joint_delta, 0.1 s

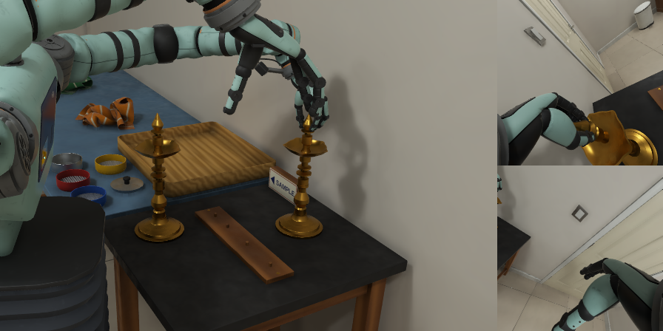R joints 17 127 21 107 141 -86 58, 416 -334 490, 0 0 -100, 100 0 0, 81, tips 13 -10 103, 18 89 104, 3 90 105. L joints 82 59 -58 75 114 -74 10, 634 211 267, -1 1 -100, -74 67 1, 14, tips 14 -24 105, 18 -50 106, 4 -51 106. Torso joints 235. Base. Camera 264 -981 701, 18 90 -40, 98 -18 5

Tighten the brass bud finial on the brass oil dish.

R500500500500500499500500t500500500 L504420564320693322184487t499490498i499506498m500504499 B500500500
